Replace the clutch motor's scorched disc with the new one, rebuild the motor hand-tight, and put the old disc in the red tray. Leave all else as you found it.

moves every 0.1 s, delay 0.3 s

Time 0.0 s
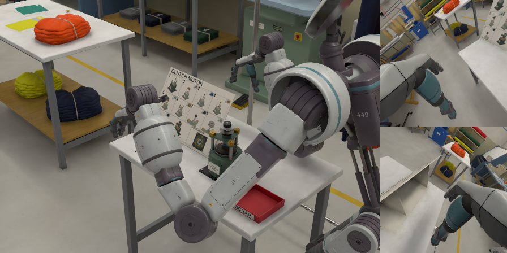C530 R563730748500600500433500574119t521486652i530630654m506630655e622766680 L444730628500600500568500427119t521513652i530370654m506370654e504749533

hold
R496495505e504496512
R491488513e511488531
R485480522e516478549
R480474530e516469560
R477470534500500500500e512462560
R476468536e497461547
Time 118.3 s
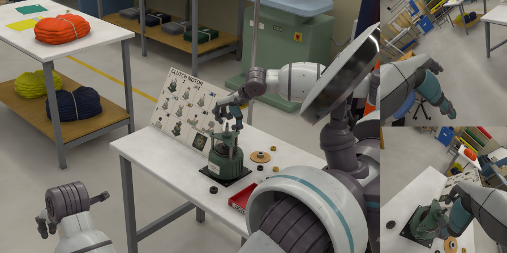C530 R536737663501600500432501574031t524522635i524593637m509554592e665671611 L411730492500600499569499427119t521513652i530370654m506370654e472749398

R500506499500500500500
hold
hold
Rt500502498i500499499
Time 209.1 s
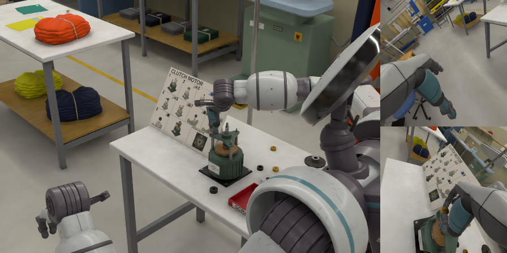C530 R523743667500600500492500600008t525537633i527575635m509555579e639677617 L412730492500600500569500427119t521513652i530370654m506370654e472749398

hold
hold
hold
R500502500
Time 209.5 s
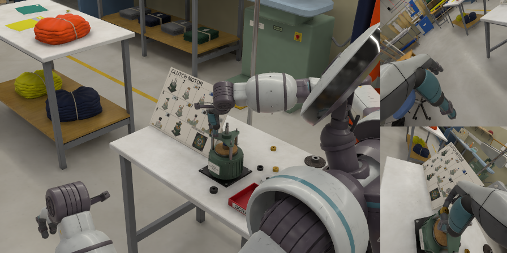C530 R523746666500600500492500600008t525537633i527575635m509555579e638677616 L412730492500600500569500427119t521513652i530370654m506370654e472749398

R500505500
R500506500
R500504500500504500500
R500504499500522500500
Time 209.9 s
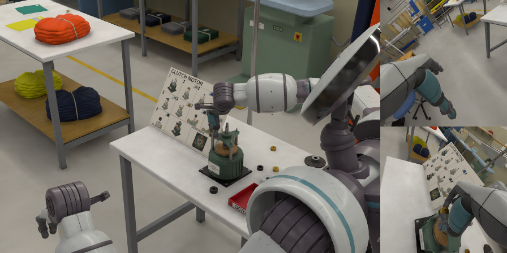C530 R523746666500600500492500600008t525537633i527575635m509555579e638678616 L412730492500600500569500427119t521513652i530370654m506370654e472749398

R500503498500542500500e459507501
R499503497500552499500
R498503497500551499500e445509497
R498502497500533499500
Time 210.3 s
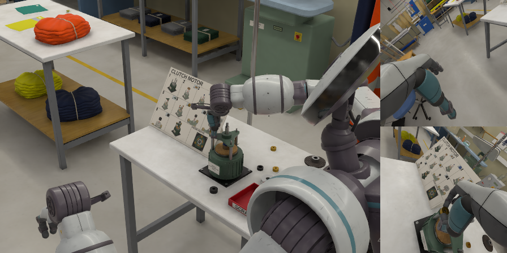C530 R523747666499600500512500599008t525536633i527575634m509555579e635679616 L412730491500600500569500427119t521513652i530370654m506370654e472749398

R499502498500513498500
hold
hold
Rt501507498i501492496
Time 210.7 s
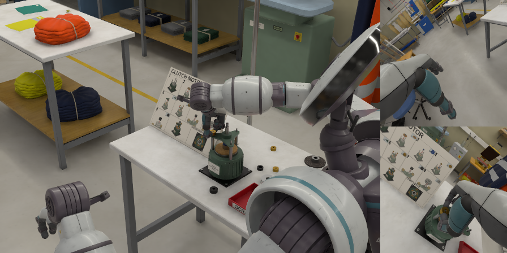C530 R523747666499600500565500576008t525537633i527576634m509555579e617682616 L411730492500600500569499427119t521513652i530370654m506370654e472749398

R499502499499499500500t500502500i500497499
Rt500499500i500501500
R499502500500499500500
R499500500500490500500t500499500
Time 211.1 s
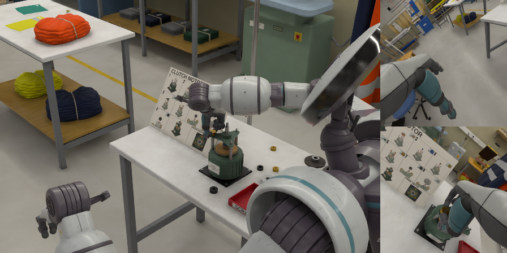C530 R523747665500600500565500576008t525537633i527576634m509555579e616682616 L412730491500600500569500427119t521513652i530370654m506370654e472749398

R499497500500479500500t500498500i500501500
R500494501500473500500t500496500i500502500
R501493500499472501500t500494500i499508499m500499504e530490502
R501493500499472501500t500492501i498512500m500499508e530489502
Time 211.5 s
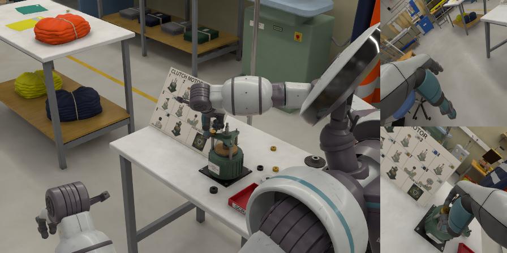C530 R523747665501600500557500582010t525536633i527578635m509555579e617682616 L411730492500600500569499427119t521513652i530370654m506370654e472749398

R500493501499474501500t499490503i498512501m500498509
R500495501500483501500t498490508i498510507m500500508
R500493501t496489513i497508511m500500506
Rt498491515i497510516m500501504
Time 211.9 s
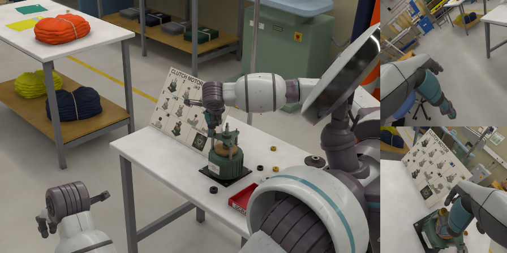C530 R523744666501600500520500598023t525528633i525588635m509554585e629678617 L412730491500600500569500427119t521513652i530370654m506370654e472749398

Rt502491512i498509513
Rt501495506
hold
hold
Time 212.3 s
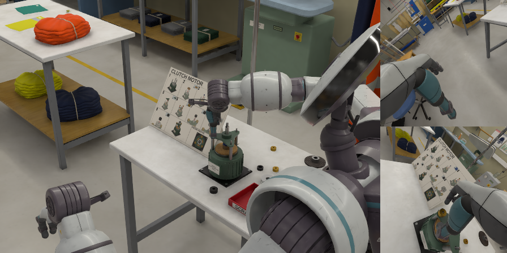C530 R523742666500600500509500600043t521514649i522602650m509554592e634677617 L412730492500600500569500427119t521513652i530370654m506370654e472749398

Rt499500500
hold
hold
R500500513
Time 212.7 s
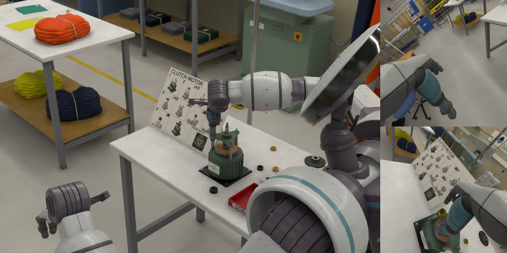C530 R523742666500600500510500600048t522511653i521605655m509554592e634677617 L412730492500600500569500427119t521513652i530370654m506370654e472749398

R498500524
R492500526
R487501521
R490500520e485498500
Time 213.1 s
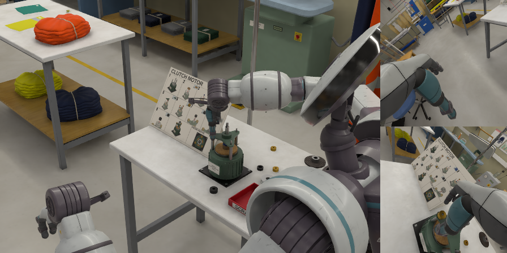C530 R523742669500600500510500600048t522511653i521605655m509554592e633677617 L412730491500600500569500427119t521513652i530370654m506370654e472749398

R499500521t500505500e493496500
R510500518500500500500
R519502512t498505500
R522501502t496503500
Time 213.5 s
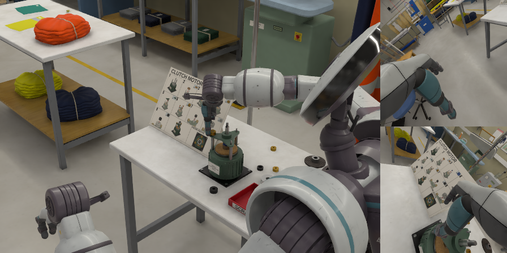C530 R519742678500600500510500600052t523507653i521605655m509554592e627677617 L411730491500600500569500427119t521513652i530370654m506370654e472749398

R520500491t493500500
R512500482t493497500
R502501478t494494500
R490501480t498492500
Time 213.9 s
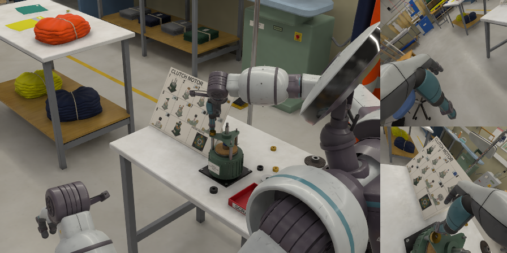C530 R525742682500600499511501599043t525517653i521605655m509554592e631677617 L412730492500600500569499427119t521513652i530370654m506370654e472749398

R482501487t501491500e487499501
R478500497t505492500e480498501
R480500508t509497501e479499501
R487500516t510502501
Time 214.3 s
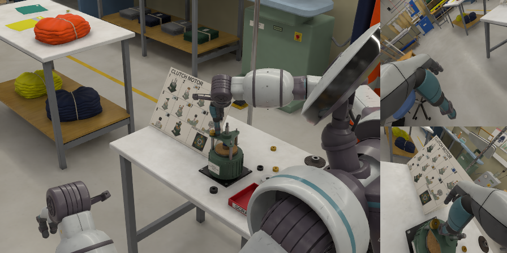C530 R526743675500600500510500600046t513513653i521605655m509554592e635677617 L412730492500600500569500427119t521513652i530370654m506370654e472749398

R498501521t508507501
R509499518t504509501
R518500511t501507501
R522500500t498505500
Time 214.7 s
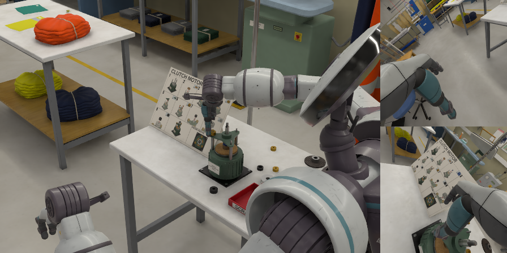C530 R518743678500600499509501600056t522503653i521605655m509554592e627677617 L411730491500600500569499427119t521513652i530370654m506370654e472749398

R520501491t493503500
R513501483t491498499
R503502478t491493499e508497500
R491502479t494489500
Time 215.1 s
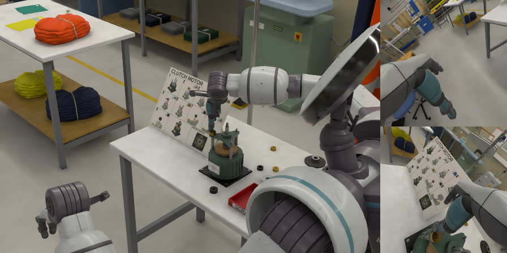C530 R525742682500600500511500599042t529517654i521605655m509554592e631677617 L411730492500600500569500427119t521513652i530370654m506370654e472749398

R481501485t498488500
R477501496t503489500
R478500507t508494500
R487500516t510500501
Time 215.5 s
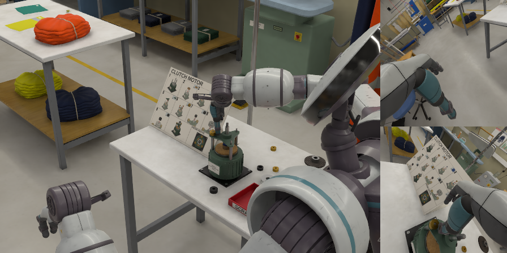C530 R526743675500600500510500599044t514515653i521605655m509554592e635676617 L412730492500600500569500427119t521513652i530370654m506370654e472749398

R498500521t508505501
R510501518t504507501
R518501511t501507500
R521501501t498507500e520496500
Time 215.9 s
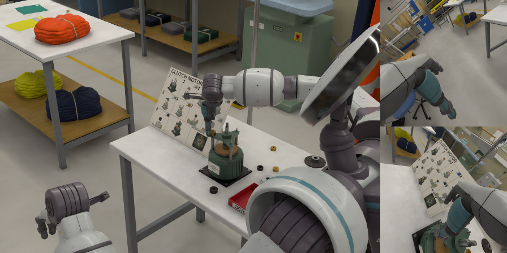C530 R518743678500600499510501600057t522502653i521605655m509554592e627677617 L411730491500600500569500427119t521513652i530370654m506370654e472749398

R520501491t492505500
R513501483t489500500
R504502477t489494500
R491502479t493489500
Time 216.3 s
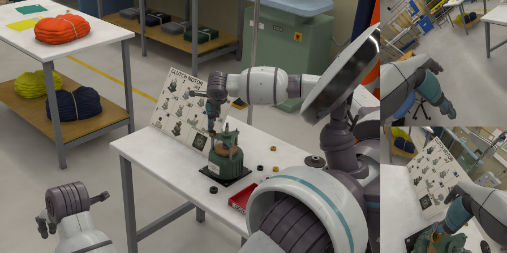C530 R525742682500600500511501599044t530516653i521605655m509554592e630677617 L411730492500600500569499427119t521513652i530370654m506370654e472749398

R483501482t498487500
R485501476t502489500
R493501470t507493500
R500501478t505499500e503498500
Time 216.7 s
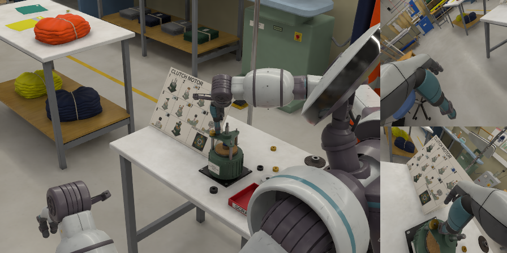C530 R526743675500600500510500599043t513516653i521605655m509554592e635677617 L412730492500600500569500427119t521513652i530370654m506370654e472749398

R502499492500500500500t504502501
Rt502504501
hold
R499501500
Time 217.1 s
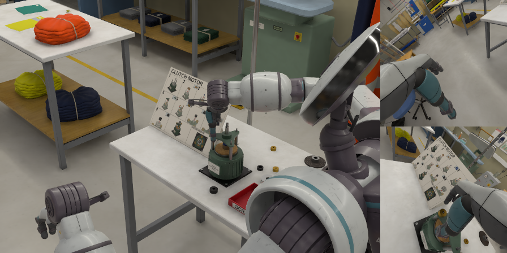C530 R523743666500600500510500600052t520507653i521605655m509554592e634678617 L411730491500600500569500427119t521513652i530370654m506370654e472749398

hold
R500500499
R500500499
hold
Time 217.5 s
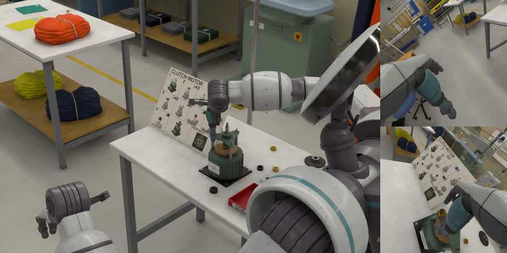C530 R523743666500600500509500600049t521511654i521605655m509554592e634677617 L412730492500600500569499427119t521513652i530370654m506370654e472749398

R499500500
hold
hold
R500500513
R498500524
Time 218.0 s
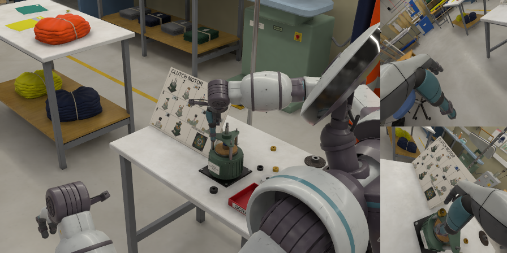C530 R523743666500600500510500600049t521511654i521605655m509554592e634677617 L412730492500600500569500427119t521513652i530370654m506370654e472749398

R492500526
R487500521
R490500520
R499500521t501505500e494498500
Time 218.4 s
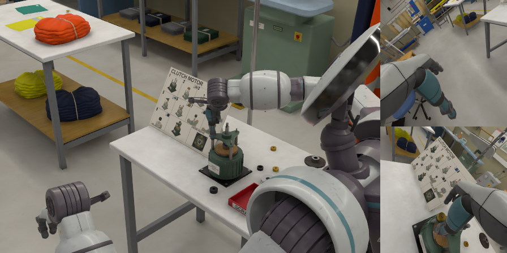C530 R522743671500600500510500600048t521511654i521605655m509554592e632677617 L412730491500600500569500427119t521513652i530370654m506370654e472749398

R510500518t500506500e504496501
R518500513t499506499
R522501502t496504499
R521502491t492502499
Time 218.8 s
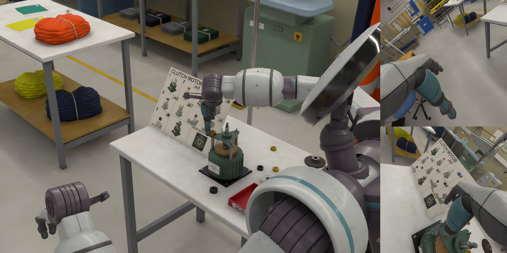C530 R518743679500600499510501600052t523507654i521605655m509554592e626678617 L411730491500600500569500427119t521513652i530370654m506370654e472749398

R513501483t492498500
R503502478t494494500
R491501480t497491500
R482501486t500490501e485499501
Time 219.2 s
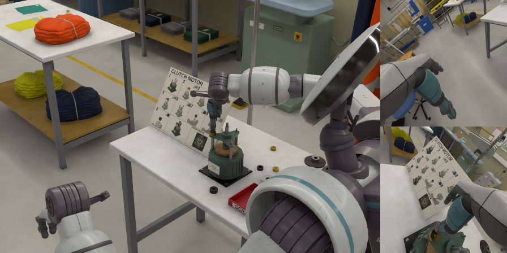C530 R526742681500600500510500599041t524518653i521605655m509554592e633677617 L412730492500600500569500427119t521513652i530370654m506370654e472749398

R478501497t504490501e479498501
R479501507t508495501
R487501516t511501501
R498501521t509506501
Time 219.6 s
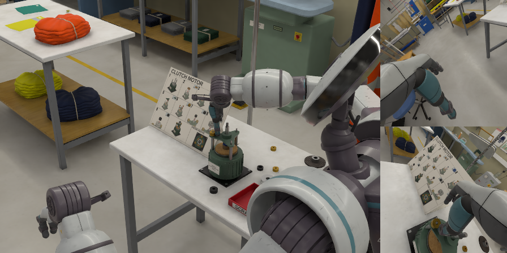C530 R525743674500600500509500600047t512512652i521605655m509554592e633677617 L412730492500600500569500427119t521513652i530370654m506370654e472749398

R510500518t505507501
R517499512t501507500
R514493507t498505500
R507488502t494503499
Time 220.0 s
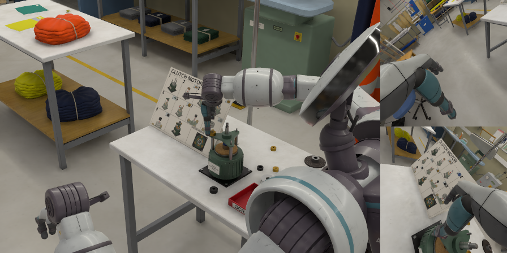C530 R518743679500600499509501600054t523505653i521605655m509554592e626677617 L411730491500600500569499427119t521513652i530370654m506370654e472749398

R501486491t495500500
R499490477t497499500e508494500
R498497461e509496500
R498503453e508500500
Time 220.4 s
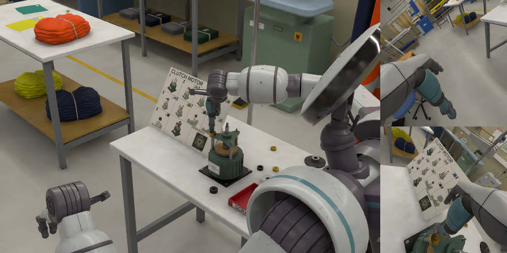C530 R524740683500600500510500600047t524512653i521605655m509554592e630676617 L412730492500600500569500427119t521513652i530370654m506370654e472749398

R499513466e505506499
R500517487e501507499
R500512500
R500507501
